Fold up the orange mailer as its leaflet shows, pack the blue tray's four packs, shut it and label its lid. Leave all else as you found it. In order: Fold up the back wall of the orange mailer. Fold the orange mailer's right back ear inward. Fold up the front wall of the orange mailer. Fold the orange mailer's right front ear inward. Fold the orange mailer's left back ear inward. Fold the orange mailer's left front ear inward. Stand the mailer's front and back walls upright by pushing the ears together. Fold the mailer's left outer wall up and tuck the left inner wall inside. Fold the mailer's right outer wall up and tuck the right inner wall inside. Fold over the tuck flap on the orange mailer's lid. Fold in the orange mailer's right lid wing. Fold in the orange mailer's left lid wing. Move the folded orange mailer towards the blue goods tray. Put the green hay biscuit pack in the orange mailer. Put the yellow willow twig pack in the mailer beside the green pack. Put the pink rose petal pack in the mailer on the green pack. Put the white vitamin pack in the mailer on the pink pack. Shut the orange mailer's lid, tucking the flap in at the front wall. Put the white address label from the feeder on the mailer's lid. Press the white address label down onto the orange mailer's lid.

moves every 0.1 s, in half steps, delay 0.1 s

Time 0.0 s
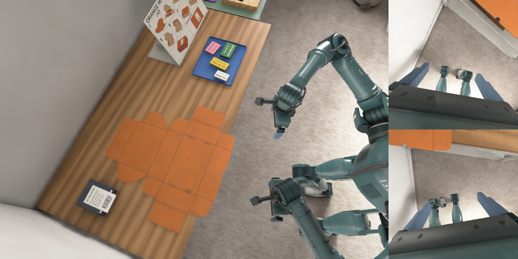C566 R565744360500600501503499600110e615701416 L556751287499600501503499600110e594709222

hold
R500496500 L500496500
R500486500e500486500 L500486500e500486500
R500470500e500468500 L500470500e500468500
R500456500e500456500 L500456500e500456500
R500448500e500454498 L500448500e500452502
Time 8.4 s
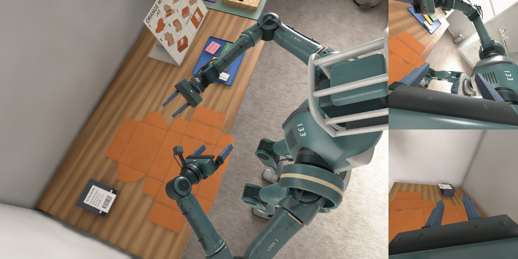C566 R460729369422521441438462568039e561708448 L509720326552548571580444479110e523715228

R476526525435540434495 L509572458472510536500
R482532526434538437500 L498574464469506532500
R488534526432540437495 L489572472468504528500
R493540530432540437500 L481572475467502522500
R497540531430538437495 L474570480469498520500
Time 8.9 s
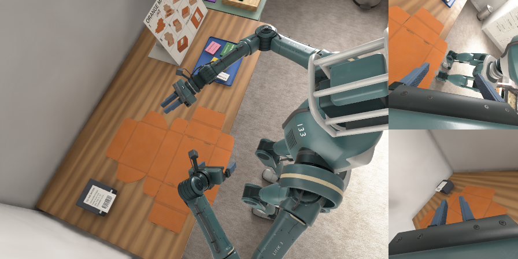C566 R456736375420535452465536586029e561718446 L509738318539575553591462486110e526714226

R502544532428540438500e506528497 L469568485469496518500e484504513
R504544532428540438495e508526499 L466566490471494517500
R508546533426540438500e510528500 L460566493470490515500
R510546533426540438495e514530501 L459566495470488515500
R512546534426540440500e517530503 L460562501472488515500
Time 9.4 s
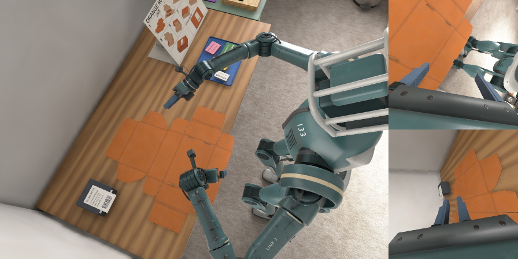C566 R457750384428550452535586537014e563728445 L498757315522593530597476502110e520717232

R515546536424542440495e521532504 L460562505474486515500
R518548542422542441500e525536506 L459560509474484515500
R520548545421542443500e528536507 L462558513476484514500
R521552549421542443500e534538508 L465558519477484516500
R524554555423540445493e536538506 L467558522478484516500
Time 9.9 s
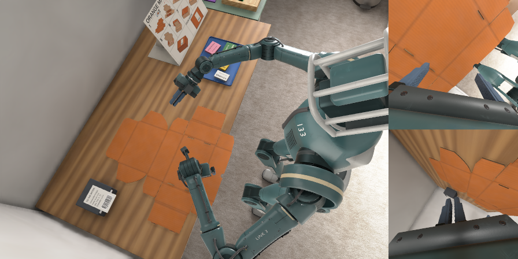C566 R462761394435550443574558467007e568736446 L489772317509599511598489519110e513722240

R527556558433536453500e538536507 L474550523484484513500
R527552558449532462500 L483538519490484510500
R517534538469520477500 L492522512495490505500
R504510513 L497506505498496502500
hold
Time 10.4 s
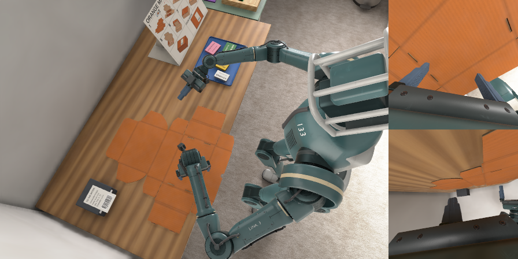C566 R467773406435544438572507431000e578744449 L484782322499600501595500531110e508727250

hold
R500500500
hold
L500516498502504500500
L500544498502510500500
L500556498500512500500
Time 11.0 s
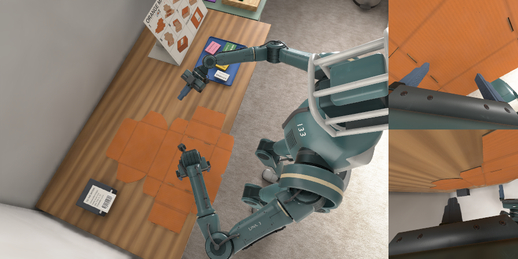C566 R467773406435544438572508431000e577744448 L484784322499600501596500529110e509727250

L500544502
L500524502
hold
R500508500 L517508503500502500500
R500522500 L544508506500506500500
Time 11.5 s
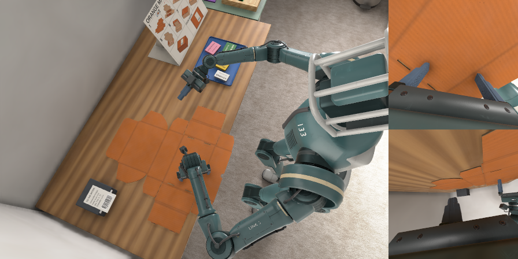C566 R467773406435544438572508431000e577744448 L484791322499600501597501525110e509730250

R500530498 L567510508500510500500
R502534498 L574510507500512500500
R500534500502500500500 L574510507500512498500
R500532500 L575510509500510498500
R500526498 L562508507500508498500
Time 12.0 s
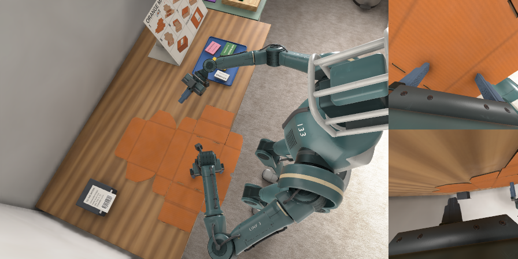C566 R467781406435544438572509431000e578747446 L499791324498600502599501517110e511732249

R502514500 L537508503
hold
hold
hold
R498500500 L523508502499506496500
L538508505499510496500
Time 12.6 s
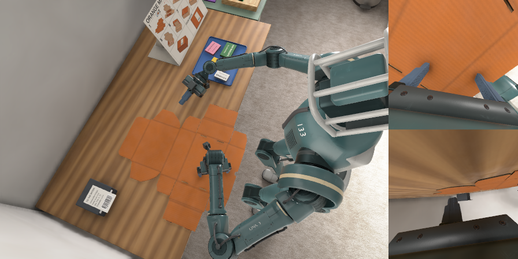C566 R468783406435545438572509431000e578749445 L505792325498600501599502514110e511733249

L546508506501510496500
L544508506502510498500e500504502
L531512503505506505500e504502497
L516514501509504517500
L508516501510502523500
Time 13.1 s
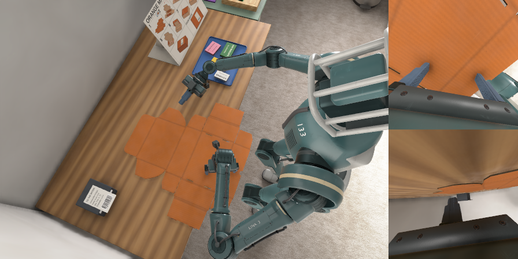C566 R467783406435545438572509431000e577748445 L512792326494600503600505507110e511734249

L506518499510500525500
R500502500 L504516499512500524500
L504516501512500520500
L504514501506500511500
R497500496498500500500
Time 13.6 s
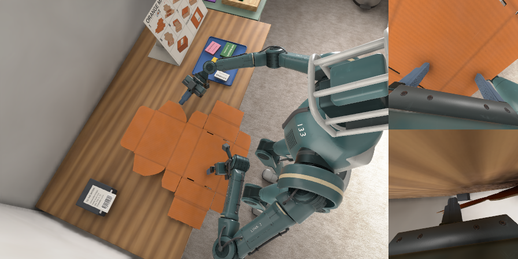C566 R468783406435545438572509431000e577749445 L513794326470594513595529509110e515736245

R485500484491500506500
R472498468484500511500
R464496456478502514500
R461494452477502516500
R461496452475502517500
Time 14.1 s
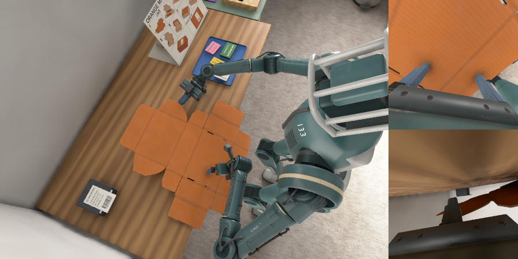C566 R463783400433533434571506430000e574753438 L513794326468594513595531509110e515737245

R459496452475502519500
R459496454475502519500
R462496458478502516500
R477496474486502511500
R490498490
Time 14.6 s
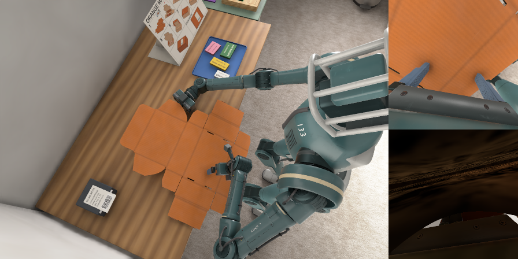C566 R453781387429507430570501428000e564757419 L513794326468594513595531509110e515737245

R498502498500500500500
L502508500501502496500
hold
hold
L502506500493502483500
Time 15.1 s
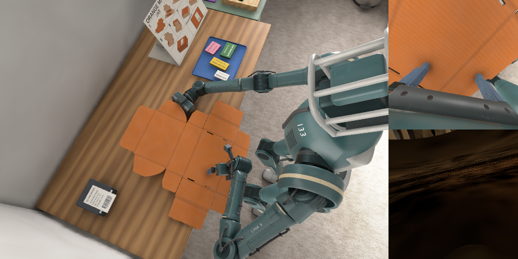C566 R452781386428504430570501428000e562757417 L513794326468594514595531509110e516737245

L504498499489500472491
L500482500494498477500
L496468503502494489479
L491464508510484500500
R500498500 L486476511518474507484
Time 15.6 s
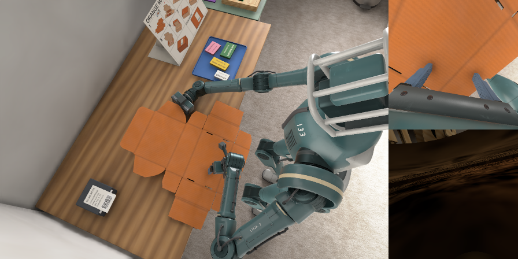C566 R451781386428504430570501428000e562757417 L513790326481598510598518510092e513734246

L480484514524464510500
L478488514528458511486
L478490512531454513500
L478490512531454513489
L478492512531454513500
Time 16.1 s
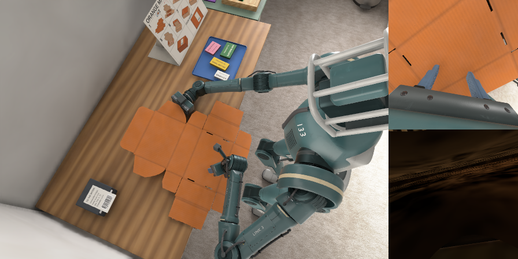C566 R451781386428504430570501428000e562757417 L508785330467592522587520546066e517735242

L478494512533454512488
L478496512533456512500e514522501
L475498510531456513484e511524506
L477500510528458511500
L481502507524462510483
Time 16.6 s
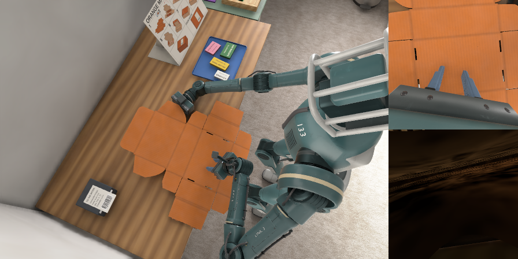C566 R451781386428504431570501428000e562757417 L502784333446579529558509581037e521741242

L483504507518472507500
L487508504511482506500
L492518503507492503500
L498526500
L500530500
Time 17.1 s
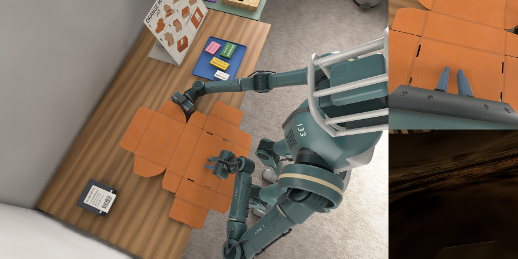C566 R451781386428504431570501428000e562756417 L498786334435571527538499592020e523747244

L502528500
L504524499
L504520499
hold
hold
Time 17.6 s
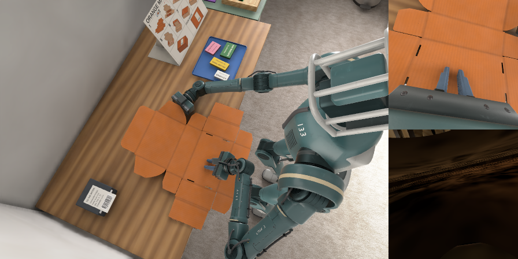C566 R452781386428504431570501428000e562757417 L497789334434570528538499592020e525749244

R522470488495478497500
R547440477493458493500
R562432473493454493500
R570442471493456493500e511488539
R576450468493458497500e517494536
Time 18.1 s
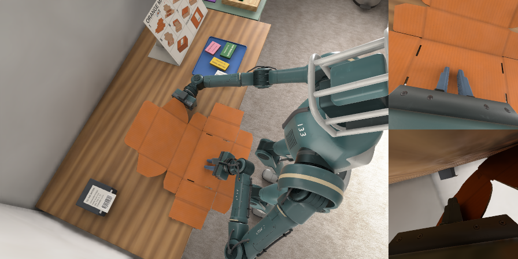C566 R462770382449503414586495449000e563753424 L497789334434570528538499592020e525749244

R579458465498460502500e517498527
R579472464506458513500e511498516
R578482462514456524500e506492513
R578502462522462522500
R581520463530468519500
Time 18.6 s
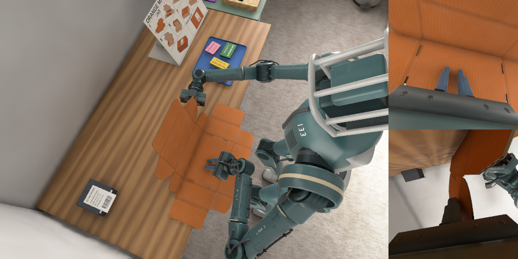C566 R482761373484505401599506484000e567753430 L497790334434570528538499592020e525749244

R575540466533476514500
R566552470531482513500
R551558479529486515500
R536560487526490518500
R529560491522494518500
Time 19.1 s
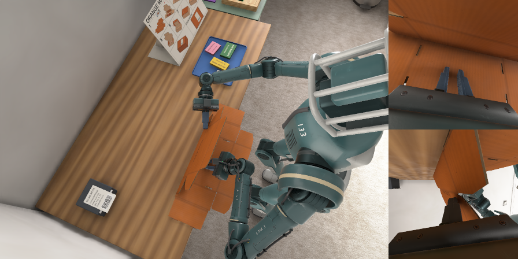C566 R499770366499528404598520505000e573754435 L497790334434570528538499592020e525749244

R523558494520494519500
R514538498512496512500
R502524502
R499520504
hold
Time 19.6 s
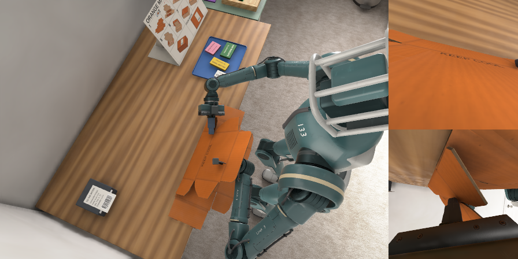C566 R504779364499539408594532512000e577756436 L497790334434570528538499592020e525749244

R495516505
R468506516506504497500
R439496531507508495500
R420500543507512493500
R417508549507514493500
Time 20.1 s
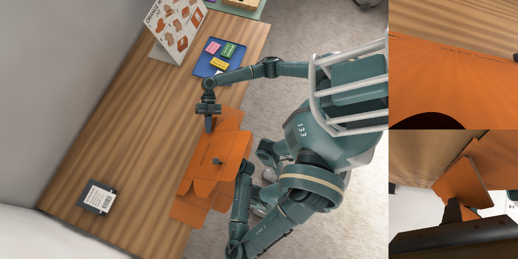C566 R498780367498542409595530511000e573754435 L497790334434570528538499592020e525749244

R436532560509514492500
R455546567511516494500
R488540567509514494500e507490519
R515522562508512497500
R541504546504508497500
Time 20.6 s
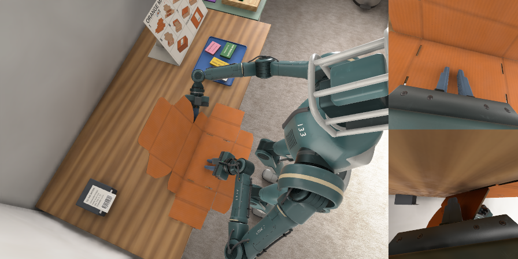C566 R485787382489549413597523501000e565749433 L497790334434570528538499592020e525749244

R553490523
R556480496496502501500
R554474472
R546474451494502499500
R532474439494504499500
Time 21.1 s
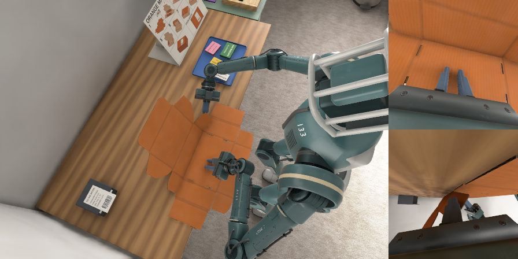C566 R498784386486549414597523497000e580752444 L497790334434570528538499592020e525749244

R514482430494508501500
R495488428496512503500
R477500431497512507500
R464506437496510511500e478514469
R457516451496510509500
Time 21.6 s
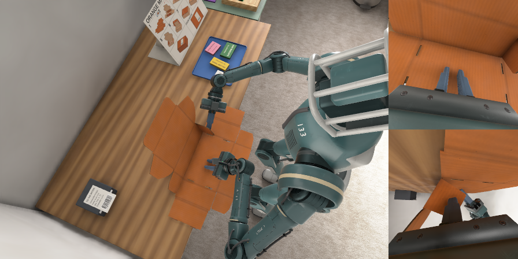C566 R499780367476545414596526487000e582757441 L497790334434570528538499592020e525749244

R454520468495508507500
R456524480495508507500
R459522489497508507500
R475514494
R489506498
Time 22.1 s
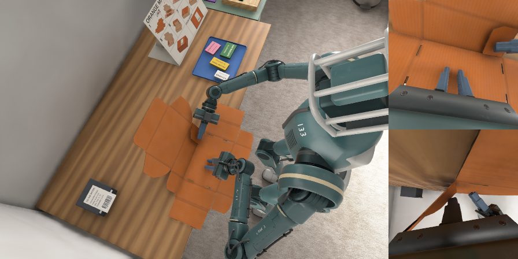C566 R488785360467540414593531479000e577760433 L497790334434570528538499592020e525749244

hold
hold
hold
R515492505
R533484512502496498500
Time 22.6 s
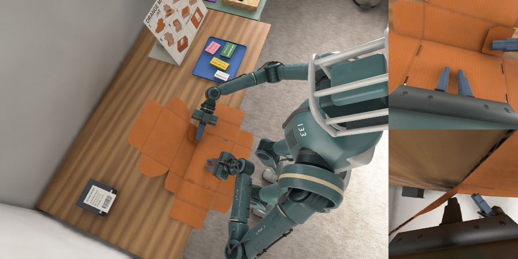C566 R488785360467540414593532479000e577760432 L497790334434570528538499592020e525749244

R540482517
R540482519502496500500
R539488527503500504500 L502508500
R539492538505504507500 L504500499
R534498545506512511500 L504486499497498496500
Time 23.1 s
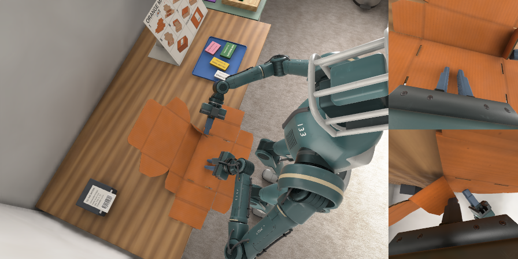C566 R499781366468541415592533481000e585758440 L497790334435570528538499592020e525749244

R535502549507516515500 L504470499497496496513
R539504548505514515500 L498470500496498491500
R546502541502508512500 L492484499493498481526e475480510
R552502529501506508500 L485496497486498468500
R557500522501504506500e564480527 L485500495482500456521
